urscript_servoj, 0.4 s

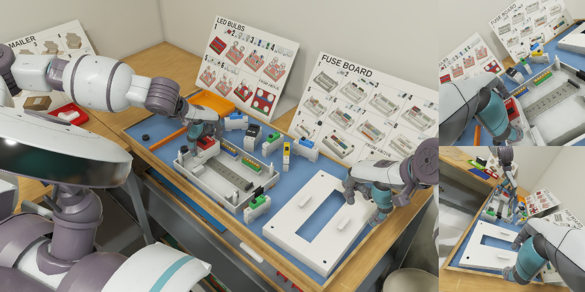R joints 129 92 -81 120 113 -68 -28, 564 -408 161, -1 0 -100, 57 82 0, 30, tips 21 23 153, 22 93 155, 9 54 92. L joints 144 47 -108 123 65 -61 65, 694 76 88, 0 2 -100, -94 35 1, 51, tips 21 -10 153, 21 -106 154, 9 -56 78. Torso joints 280. Camera -44 -398 824, 66 38 -65, 46 -89 -6
servoj([2.2596, 1.5985, -1.4055, 2.0860, 1.9798, -1.1943, -0.4911]) # right
rq_move(192) # right
set_thumb([0.021, 0.023, 0.153]) # right
set_index([0.022, 0.093, 0.155]) # right
set_middle([0.009, 0.054, 0.092]) # right
servoj([2.5177, 0.8230, -1.8818, 2.1508, 1.1261, -1.0675, 1.1261]) # left
rq_move(146) # left
set_thumb([0.021, -0.010, 0.153]) # left
set_index([0.021, -0.106, 0.154]) # left
set_middle([0.009, -0.056, 0.078]) # left
set_torso([0.280])

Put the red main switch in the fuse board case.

servoj([2.2578, 1.5981, -1.4072, 2.0856, 1.9791, -1.1923, -0.4923]) # right
set_index([0.022, 0.093, 0.154]) # right
servoj([2.4880, 0.8196, -1.9027, 2.1529, 1.0760, -1.0495, 1.1518]) # left
rq_move(178) # left
set_thumb([0.023, -0.035, 0.151]) # left
set_index([0.024, -0.082, 0.153]) # left
set_torso([0.281])
